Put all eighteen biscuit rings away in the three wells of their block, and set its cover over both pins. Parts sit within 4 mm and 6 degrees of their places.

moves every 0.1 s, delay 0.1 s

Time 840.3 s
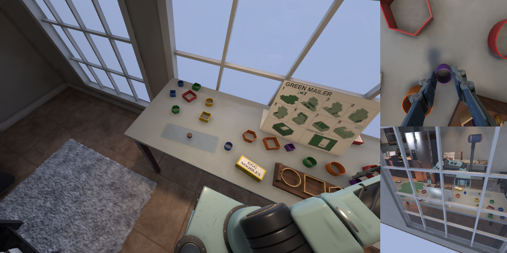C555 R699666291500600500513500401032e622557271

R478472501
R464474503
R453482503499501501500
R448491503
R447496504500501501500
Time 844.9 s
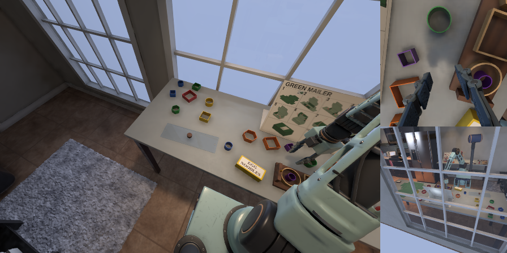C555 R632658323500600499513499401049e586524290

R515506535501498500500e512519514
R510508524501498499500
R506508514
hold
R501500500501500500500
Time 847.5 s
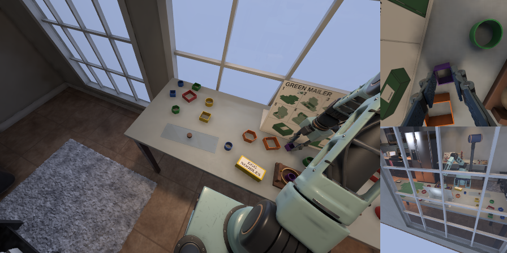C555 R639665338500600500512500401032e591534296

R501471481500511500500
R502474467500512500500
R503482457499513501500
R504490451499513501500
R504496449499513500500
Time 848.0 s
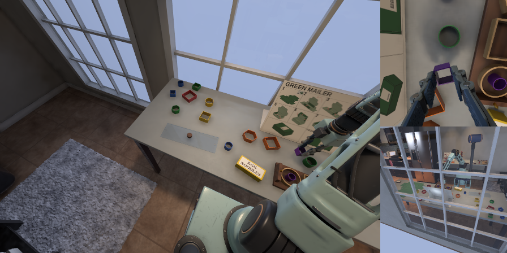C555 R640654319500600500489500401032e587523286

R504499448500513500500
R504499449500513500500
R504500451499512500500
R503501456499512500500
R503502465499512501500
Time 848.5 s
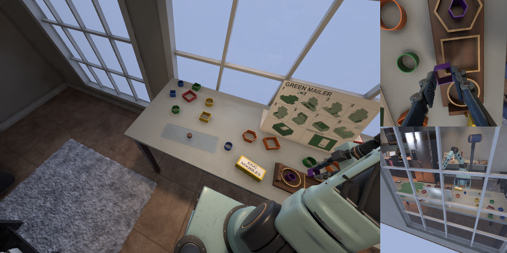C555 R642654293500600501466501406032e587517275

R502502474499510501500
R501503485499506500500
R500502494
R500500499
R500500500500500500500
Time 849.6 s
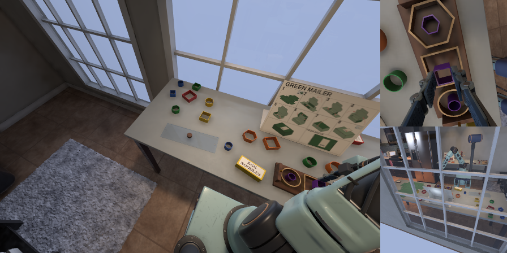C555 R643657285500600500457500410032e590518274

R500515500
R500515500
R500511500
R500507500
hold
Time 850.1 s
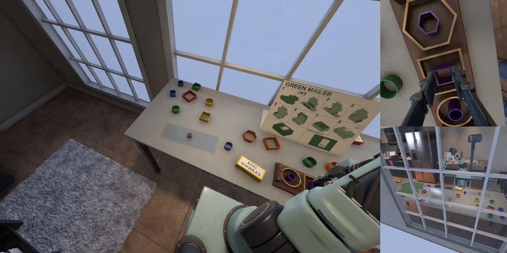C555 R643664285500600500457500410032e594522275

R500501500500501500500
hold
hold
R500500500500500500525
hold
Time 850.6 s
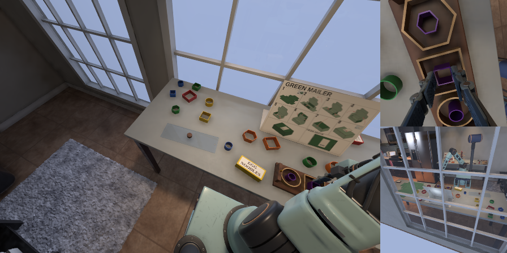C555 R643664285500600500456500410035e594522275

hold
hold
hold
hold
R499495500500498500500
R498486501500496500500
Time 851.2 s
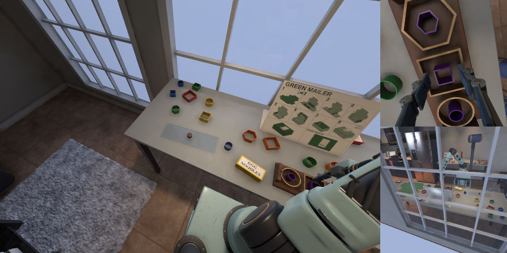C555 R643664285500600500456500410057e593521275

R489480507500494500500
R474481516500492500500
R462487523500491500500
R457493527500491500500
R454497528500491500500
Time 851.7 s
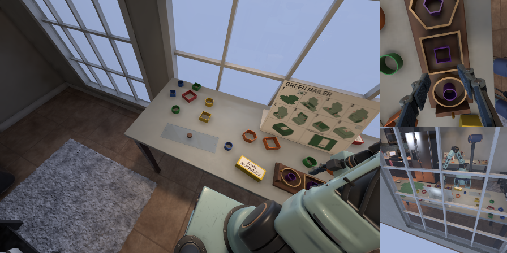C555 R630655293500600500469500405057e581514275

R454499528500492500500
R455500528500492501500
R456500528500491501500
R454500528500491501500
R454500527500491501500
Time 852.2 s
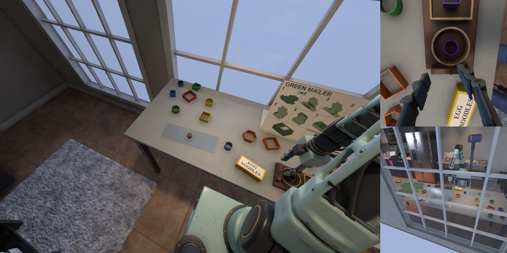C555 R605655308500600500485500401057e567510280

R455500528500491500500
R455500528500492500500
R455500528500492501500
R455500528500491501500
R455501529500491501500
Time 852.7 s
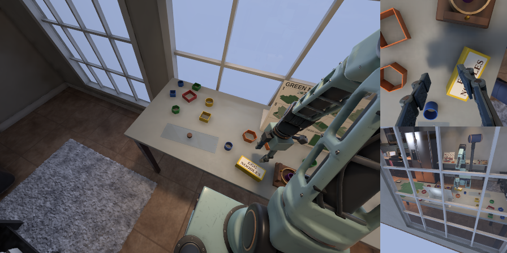C555 R580655323500600500501500400057e555510285

R455503528501491500500
R458506526501491500500
R461510523500491501500
R470512519500492501500
R481513512500494501500
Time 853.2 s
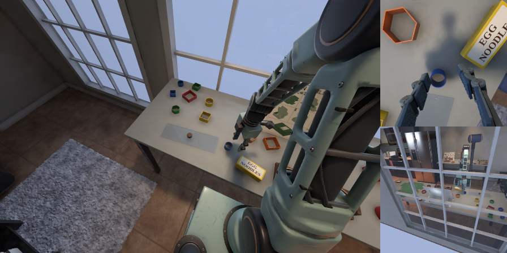C555 R558658337500600499518499402057e546514294

R490510506501496501500
R497505502
R500501500
R500500500500500500500
hold
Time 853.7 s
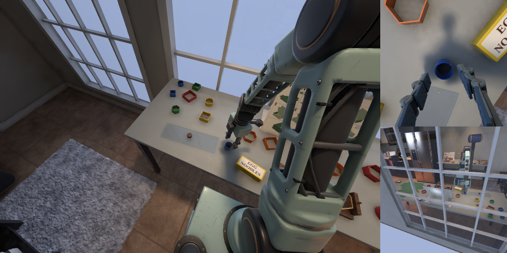C555 R554662340500600500523500403057e546516296

hold
R501504500
R501509500
R500512500
R500512500
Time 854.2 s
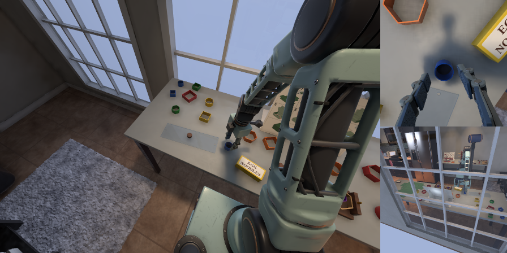C555 R554664340500600500523500403057e546518299

R500510500
R500506500
R500503500
hold
hold
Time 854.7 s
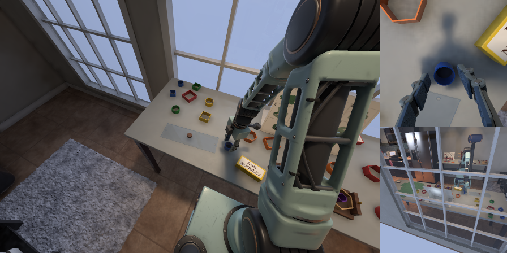C555 R554668340500600500523500403057e546520301

hold
R500500500500500500473
hold
hold
hold
hold
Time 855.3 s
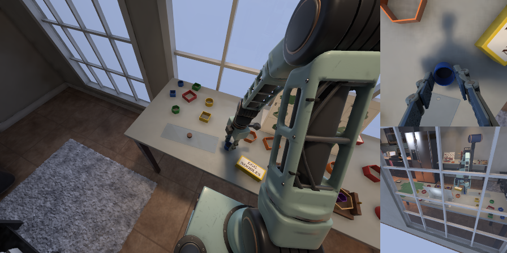C555 R554668340500600500523500403041e546520301

hold
R500494500e503496494
R500484499500501500500
R506474496500502500500
R515467491500502500500
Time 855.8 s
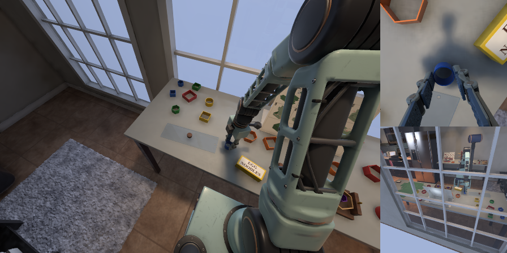C555 R554663339500600500522500402040e547515296

R526467483500502500500
R535474476500502500500
R542483472499503500500
R544490471499503500500
R545495471
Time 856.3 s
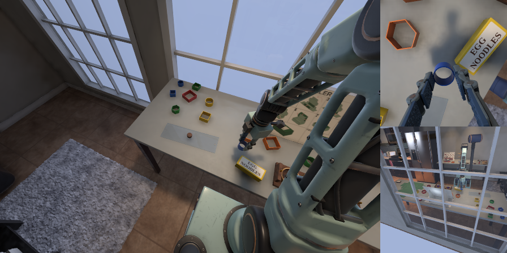C555 R574649326499600500517500401040e554507280

R546497470500502499500
R545499470500503500500
R545500471500503500500
R545500471499502499500
R544500471499502499500
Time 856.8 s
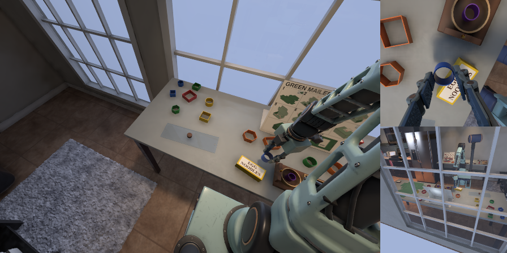C555 R596648312499600501513501401040e563507274

R541500473500503499500
R537500475
R531503480499502499500
R524508484499503499500
R517512489
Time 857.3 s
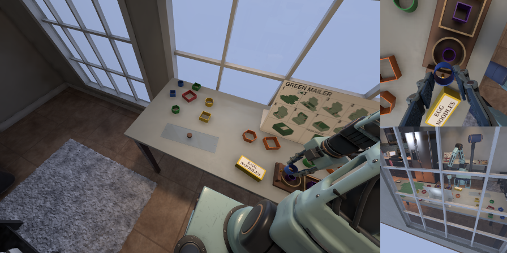C555 R616649299500600500509500400040e573509272

R510514494500502500500
R504512497
hold
hold
hold
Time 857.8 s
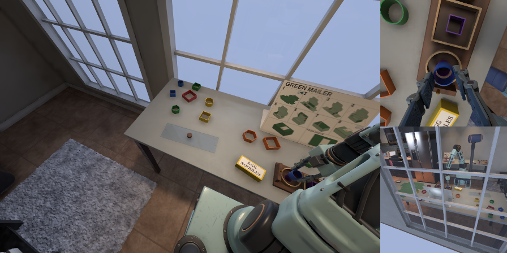C555 R620655296500600500507500400040e577511274

hold
R500503500
R500505500
R500509500
R500512500
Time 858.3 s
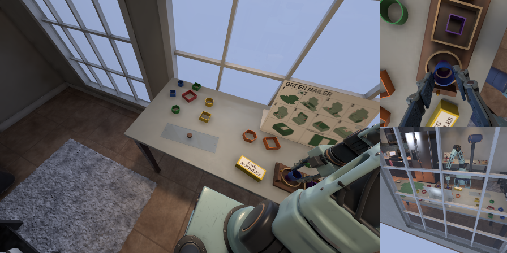C555 R620657296500600500507500400040e578512275

R500515500
R500515500
R500514500
R500509500
R500505500
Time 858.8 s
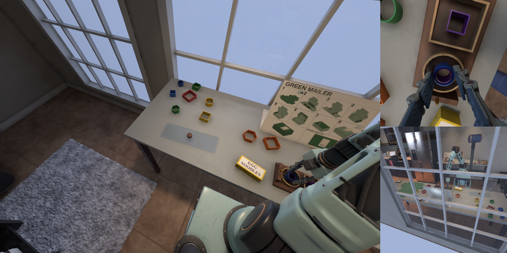C555 R620664296500600500507500400040e583516278

hold
hold
R500501500500500500517
hold
hold
hold
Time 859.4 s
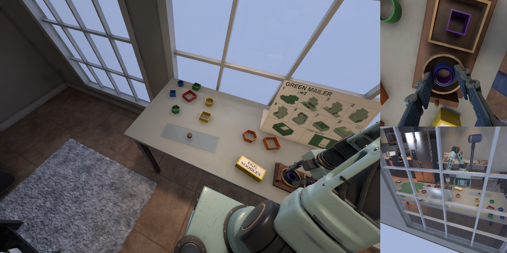C555 R620664296500600500507500400055e584517278

hold
hold
R499494501
R498485502
R491479510
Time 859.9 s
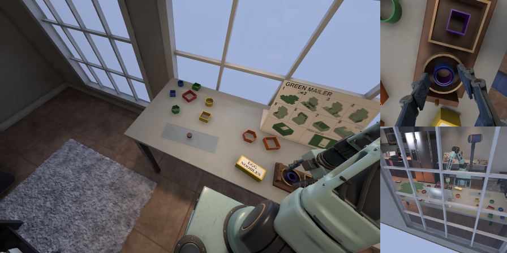C555 R620662296500600500507500400057e581515277

R479479521500501500500
R469484531
R465491537
R464496539500501500500
R462499540
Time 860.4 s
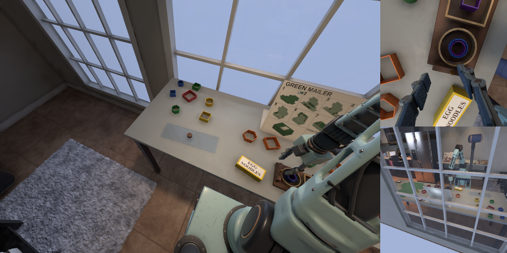C555 R606654311500600500505500400057e567511281

R462500540
R462500540
R462500539500501501500
R462500539
R462501540
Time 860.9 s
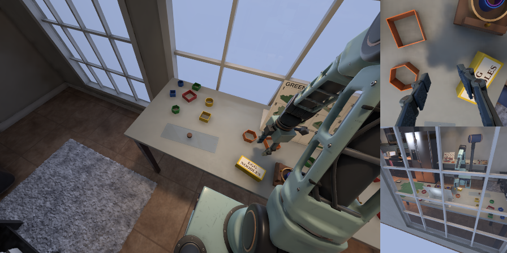C555 R585654332500600499504499400057e556513290

R462500541501501500500
R463500539
R462500540
R462500539
R462500540
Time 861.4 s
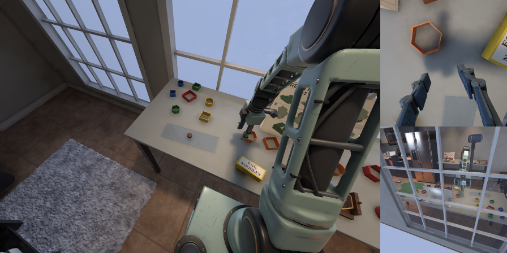C555 R564654354500600500503500400057e545519300

R462500541501501500500
R462500540
R463501539500501501500
R463502539
R464505538
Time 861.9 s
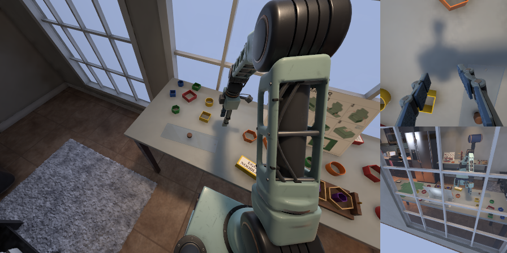C555 R543654375500600499501499400057e535529311

R467509535501501500500
R476512527
R485512517
R491510509
hold
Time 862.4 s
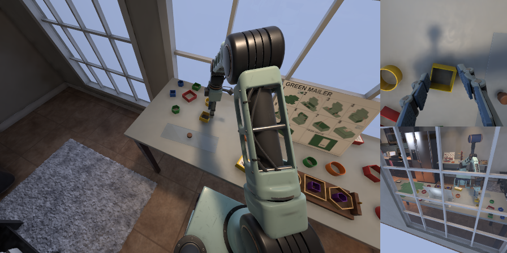C555 R530659390500600499500499400057e529540318

hold
R501499500
hold
B500501500
B501504500
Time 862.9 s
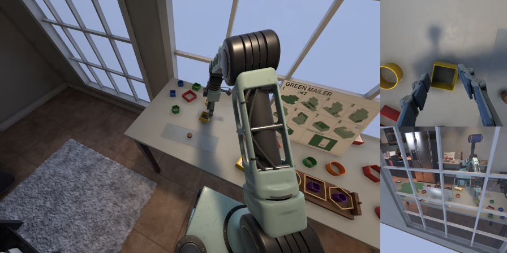C555 R529660390500600500500500400057e529540318

B503508500
B504512500
B505516500
B506520500
B508524500
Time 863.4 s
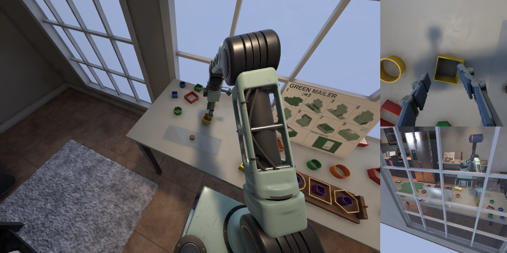C555 R529660390500600500500500400057e529540318

B509527500
B510530500
B510532500
B511534500
B512536499
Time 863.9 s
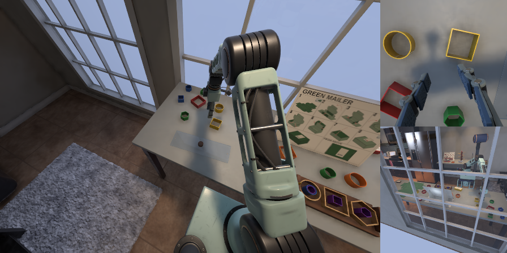C555 R529660390500600500500500400057e529540318

B512538499
B512538500
B512538500
B512537500
B512537500
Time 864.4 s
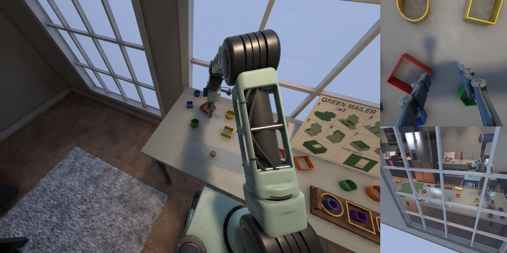C555 R529660390500600500500500400057e529540318

B512536500
B511535500
B511533500
B510530500
B509527500
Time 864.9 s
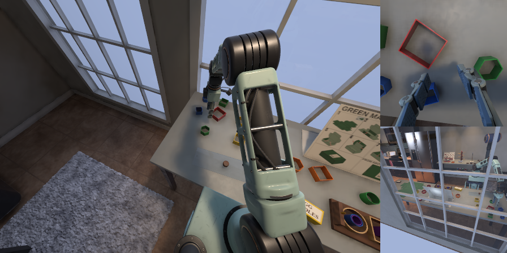C555 R529660390500600500500500400057e529540318

B508524500
B507521500
B505518500
B504514500
B503509500
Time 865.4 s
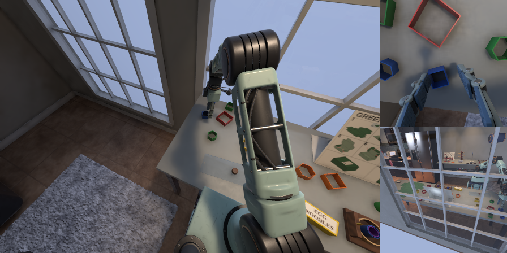C555 R529660390500600500500500400057e529540318

B502505500
hold
hold
hold
R498501502500499500500
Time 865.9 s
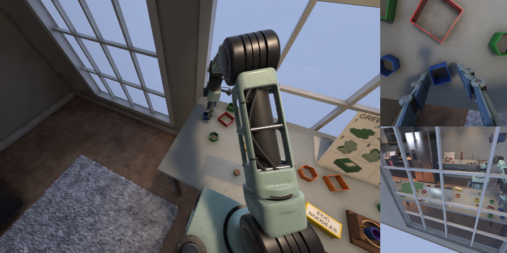C555 R529660390500600500500500400057e529540318

R496503504500498500500
R495507505500498500500
R496510505500498500500
R497512505
R498514503500499500500
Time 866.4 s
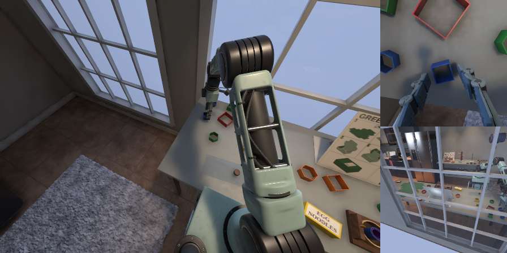C555 R527664393500600500504500400057e528544321

R499512502
R499508500
R500503500
hold
hold
R500500500500500500473
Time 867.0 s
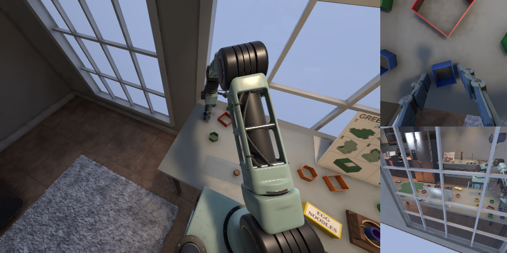C555 R527668393500600500504500400057e528546322

hold
hold
hold
hold
hold
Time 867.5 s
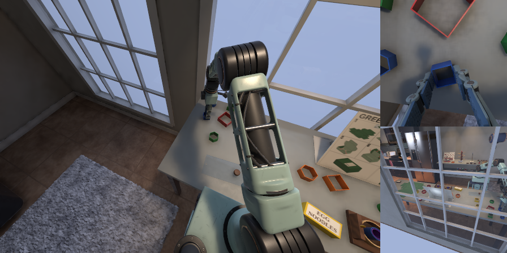C555 R527668393500600500504500400040e528546322

R500495500
R500485500500501500500
R506474495500502500500
R515468486500503500500
R526470476500503500500
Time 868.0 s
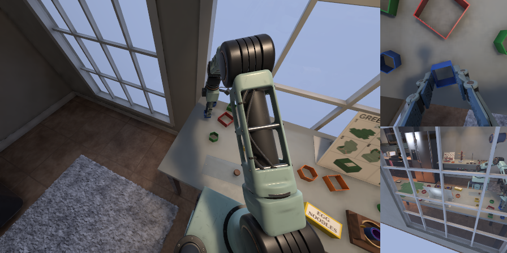C555 R530658390500600500501500400040e529539317

R534478468499503500500
R538488465499503500500
R541494463499503500500
R540497463499503500500
R539499463499503500500
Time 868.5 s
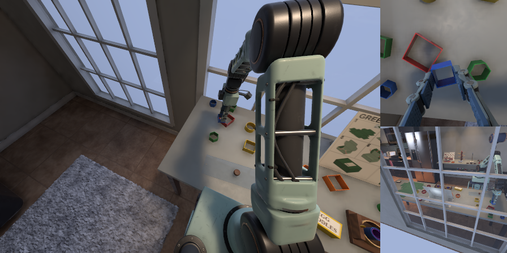C555 R550651372500600500496500400040e539524306

R540500462500503499500
R540499463500503499500
R540499463499503500500
R541500463499503500500
R541500463499503500500
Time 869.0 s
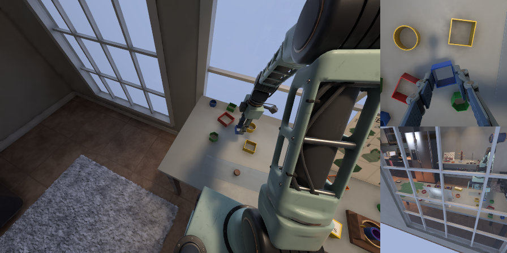C555 R572651352500600501490501400040e549516297

R540500462499503500500
R540500463500503500500
R541500463500503499500
R541500463500503499500
R539500464499503500500
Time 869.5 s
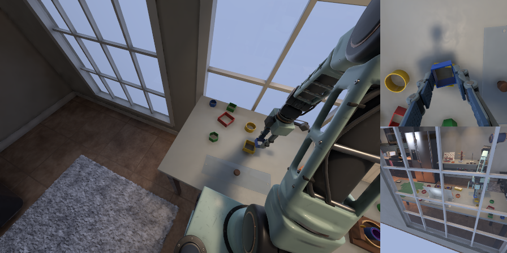C555 R595651331500600501484501401040e559513289

R540500463499503500500
R541500463500503500500
R540500463500503499500
R540500463499503499500
R541500463499503500500
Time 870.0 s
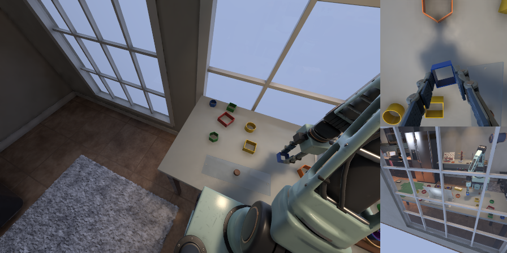C555 R619651309500600500478500402040e571512282

R540500464500503500500
R540500463500503499500
R540500463500503499500
R541500463500503500500
R541500463500503500500
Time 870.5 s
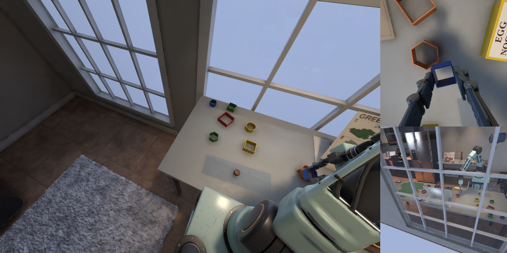C555 R639651291499600500473500404040e583515276

R540501463500503499500
R540500463499503499500
R541500463499503499500
R540500464500503500500
R540500463500503500500
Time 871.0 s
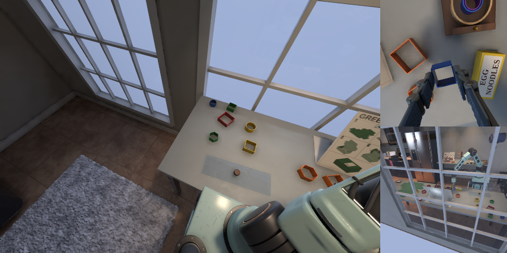C555 R661651270499600500468500405040e597522269

R541500462500503499500
R541500462500503499500
R540500463500503499500
R540501463500503499500
R541501463500503499500
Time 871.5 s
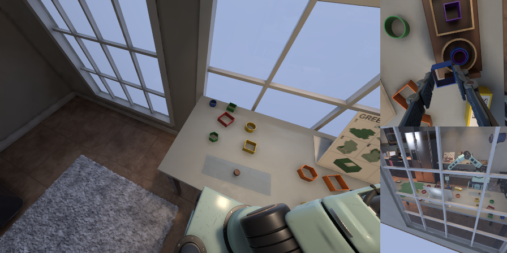C555 R683651250499600500463500407040e611533260

R539501465500503499500
R535502468500503499500
R528505475500503499500
R519507483500503499500
R511506490
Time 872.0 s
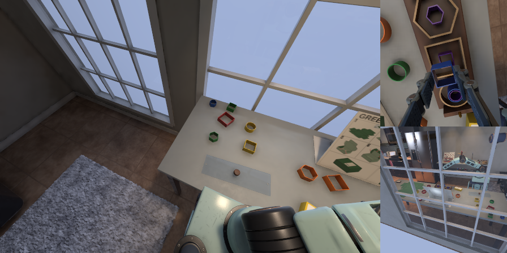C555 R700653235499600500458500409040e622547251

R505503496
hold
hold
hold
R499500499
R499500498
